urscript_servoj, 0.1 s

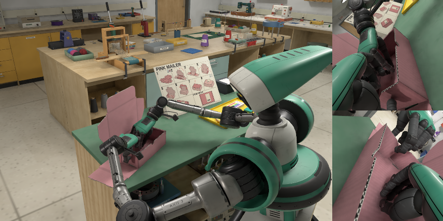R joints 72 24 -51 70 90 -69 -62, 617 -24 19, 18 17 -97, 0 99 17, 3, tips 15 38 123, 21 56 126, 4 57 125, -12 57 122, -28 59 110. L joints 66 47 -54 94 104 -51 -54, 575 79 47, 25 -33 -91, -17 91 -37, 29, tips 16 -16 107, 17 -77 108, 6 -43 74, -10 -40 66, -21 -39 60. Torso joints 195. Base. Camera -132 835 734, 52 -74 -43, -82 -58 0
servoj([1.2588, 0.4144, -0.8936, 1.2292, 1.5700, -1.2113, -1.0746]) # right
rq_move(247) # right
set_thumb([0.015, 0.038, 0.123]) # right
set_index([0.021, 0.056, 0.126]) # right
set_middle([0.004, 0.057, 0.125]) # right
set_ring([-0.012, 0.057, 0.122]) # right
set_little([-0.028, 0.059, 0.110]) # right
servoj([1.1602, 0.8240, -0.9464, 1.6436, 1.8163, -0.8832, -0.9416]) # left
rq_move(177) # left
set_thumb([0.016, -0.016, 0.107]) # left
set_index([0.017, -0.077, 0.108]) # left
set_middle([0.006, -0.043, 0.074]) # left
set_ring([-0.010, -0.040, 0.066]) # left
set_little([-0.021, -0.039, 0.060]) # left
set_torso([0.195])
set_base([0.000, 0.000, 0.0000])

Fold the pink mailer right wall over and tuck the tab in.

servoj([1.2442, 0.4091, -0.8986, 1.1986, 1.5701, -1.2088, -1.1013]) # right
rq_move(178) # right
set_thumb([0.019, 0.013, 0.127]) # right
set_index([0.021, 0.057, 0.125]) # right
set_middle([0.004, 0.056, 0.124]) # right
servoj([1.1231, 0.9215, -0.8783, 1.6393, 1.9229, -0.9479, -1.0430]) # left
rq_move(178) # left
set_index([0.017, -0.078, 0.108]) # left
set_middle([0.006, -0.044, 0.074]) # left
set_little([-0.021, -0.040, 0.060]) # left
set_torso([0.194])
set_base([0.000, 0.000, -0.0001])
